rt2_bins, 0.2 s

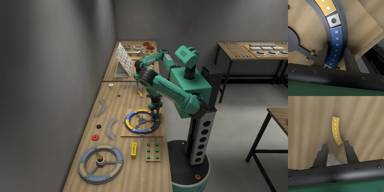R 359 -419 123, 0 0 -100, 98 22 0, 38. L 287 -56 39, 0 0 -100, -94 -33 0, 39. Base. Camera 577 1145 1104, -13 -80 -58, -99 17 -1

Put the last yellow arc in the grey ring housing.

0 128 128 125 128 128 128 166 128 129 131 128 128 128 165 128 128 128
